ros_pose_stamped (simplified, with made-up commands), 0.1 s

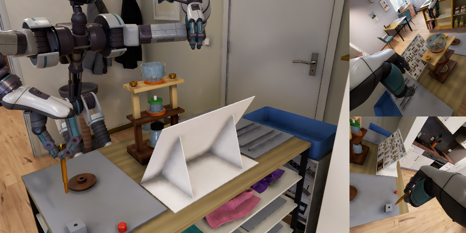R 918 -411 273, 1 0 -100, 53 85 0, 1, tips 20 47 153, 30 72 155, 6 65 152. L 651 282 423, 0 0 -100, -86 50 0, 59, tips 21 -18 153, 34 -98 154, 9 -98 154. Base. Camera 1548 -568 588, -72 58 -38, 64 77 -3
right_pose: {position: {x: 0.9182, y: -0.4110, z: 0.2733}, orientation: {x: 0.277, y: 0.961, z: 0.001, w: 0.004}}
right_gripper: {position: 0.0011}
right_thumb: {thumb_x: 0.0198, thumb_y: 0.0468, thumb_z: 0.1526}
right_index: {index_x: 0.0298, index_y: 0.0719, index_z: 0.1552}
right_middle: {middle_x: 0.0056, middle_y: 0.0647, middle_z: 0.1523}
left_pose: {position: {x: 0.6512, y: 0.2817, z: 0.4228}, orientation: {x: 0.498, y: -0.867, z: -0.001, w: 0.000}}
left_gripper: {position: 0.0593}
left_thumb: {thumb_x: 0.0210, thumb_y: -0.0182, thumb_z: 0.1532}
left_index: {index_x: 0.0340, index_y: -0.0978, index_z: 0.1544}
left_middle: {middle_x: 0.0091, middle_y: -0.0979, middle_z: 0.1542}
base: {forward: 0.0000, left: 0.0000, turn_left: 0.000}

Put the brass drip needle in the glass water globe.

right_pose: {position: {x: 0.9138, y: -0.4021, z: 0.3303}, orientation: {x: 0.260, y: 0.966, z: -0.001, w: -0.002}}
right_gripper: {position: 0.0000}
right_thumb: {thumb_x: 0.0222, thumb_y: 0.0565, thumb_z: 0.1492}
right_index: {index_x: 0.0293, index_y: 0.0617, index_z: 0.1519}
right_middle: {middle_x: 0.0056, middle_y: 0.0645, middle_z: 0.1522}
left_pose: {position: {x: 0.6511, y: 0.2820, z: 0.4229}, orientation: {x: 0.498, y: -0.867, z: -0.001, w: 0.000}}
left_gripper: {position: 0.0595}
left_thumb: {thumb_x: 0.0211, thumb_y: -0.0179, thumb_z: 0.1532}
left_index: {index_x: 0.0340, index_y: -0.0980, index_z: 0.1544}
left_middle: {middle_x: 0.0090, middle_y: -0.0979, middle_z: 0.1542}
